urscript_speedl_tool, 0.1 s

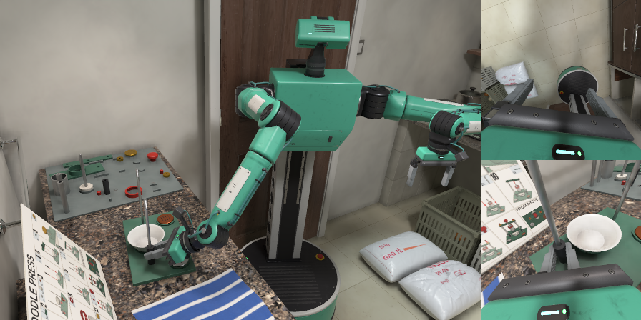R -235 758 821, -87 47 14, 16 0 99, 20. L 641 626 1045, 0 100 0, -100 0 -7, 110. Base. Camera 814, 2 47 88, 100 -3 0

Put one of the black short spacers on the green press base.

speedl(in_tool([0.000, 0.000, 0.000, 0.00, 0.00, 0.00]), a=5) # right
rq_move(184) # right
speedl(in_tool([0.000, 0.000, 0.000, 0.00, 0.00, 0.00]), a=5) # left
rq_move(0) # left
set_base([0.000, 0.000, 0.00])
